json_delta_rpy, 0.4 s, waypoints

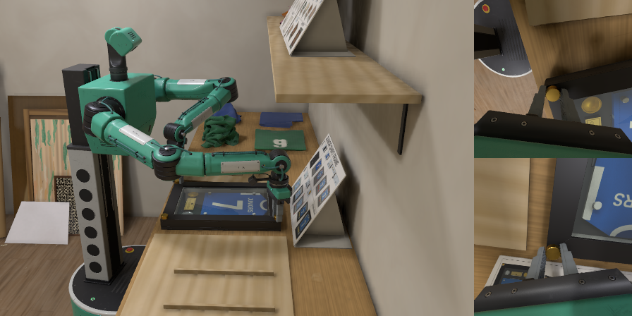R 778 -359 54, 0 0 -100, -45 89 0, 26. L 333 -125 56, 0 1 -100, 97 -26 0, 26. Base. Camera 925 -1792 831, -19 91 -36, 98 20 -1

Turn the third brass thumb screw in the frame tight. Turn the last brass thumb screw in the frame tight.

{"right": {"position": {"x": 0.1, "y": -0.1, "z": 0.5}, "rotation": {"roll": 0.1, "pitch": -0.2, "yaw": 28.9}, "grip": 0.35}, "left": {"position": {"x": 0.7, "y": -0.1, "z": -0.3}, "rotation": {"roll": -0.1, "pitch": 0.1, "yaw": 28.1}, "grip": 0.35}, "base": {"forward": -0.1, "left": 0.1, "turn_left": 0.0}}
